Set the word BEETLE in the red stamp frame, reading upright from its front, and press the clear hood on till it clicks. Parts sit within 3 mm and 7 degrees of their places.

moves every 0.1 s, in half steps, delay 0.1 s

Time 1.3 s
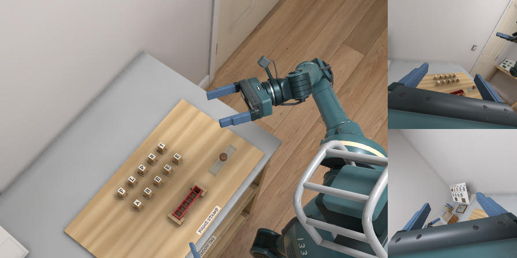C562 R515780416404506472478543588110e595832473 L488826340466507594593490535110e547883265

B518501498
hold
hold
hold
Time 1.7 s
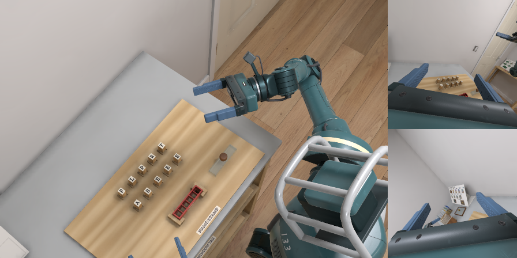C562 R509779418404506473478543588110e587832476 L481826343466507594593490534110e537883268

hold
hold
hold
hold
R488524495507494496460
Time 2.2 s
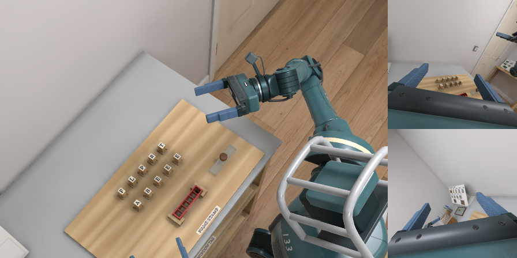C562 R509779418404506473478543588110e588832476 L482826343466507594593490534110e537883268

R477550489514488490460
R465570486517484487460
R461584483521480484460
R458592482524478481460
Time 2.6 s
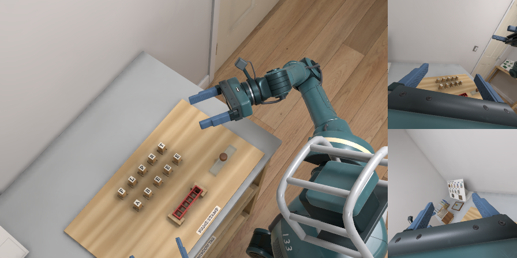C562 R505789416407515466473536589087e588835475 L482826343466507594593490534110e537883268

R458592482524478481464
R458592482525478483500
R461592483525478483500
R461592483526478481500
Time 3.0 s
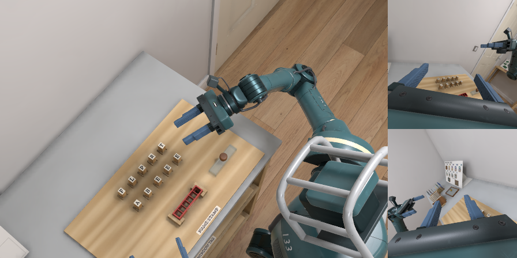C562 R495809412417534456462524589051e584839473 L482826343466507594593490534110e537883268

R461590485526478481500
R461590485525478483500
R461590485525480483500
R462588487525480483500
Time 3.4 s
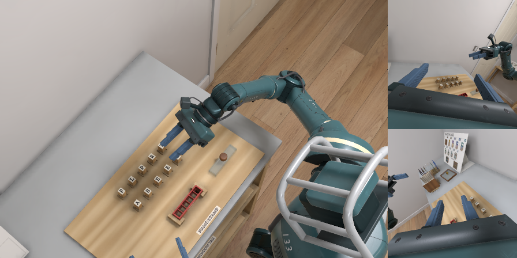C562 R486830408431553451450513585042e575843469 L482826343466507594593490534110e537883268

R460590488525478483500
R462588489524478481500
R464590489526480481500
R468592489525480483500
